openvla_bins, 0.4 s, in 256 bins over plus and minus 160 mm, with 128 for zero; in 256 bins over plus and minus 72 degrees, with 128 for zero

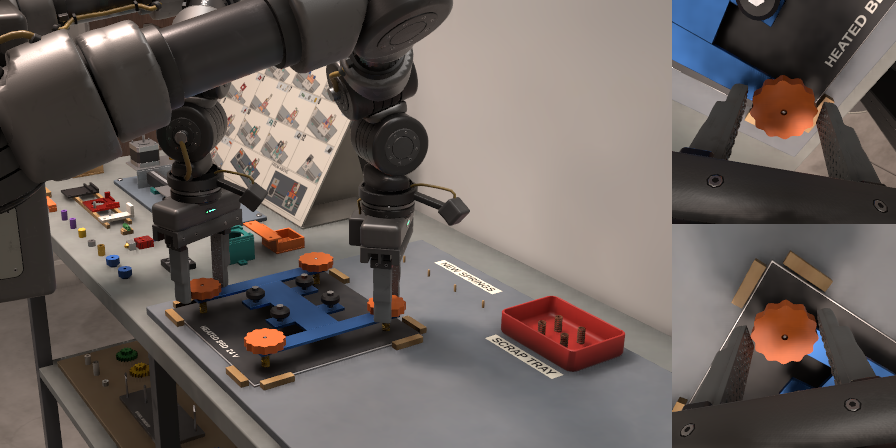R 63 96 1267, 1 93 36, -21 35 -91, 51. L -172 78 1318, 1 94 35, -64 28 -72, 55. Camera 1456, -1 -93 -36

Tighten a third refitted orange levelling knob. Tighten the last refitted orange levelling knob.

128 128 128 128 128 128 87 128 128 128 128 128 128 87
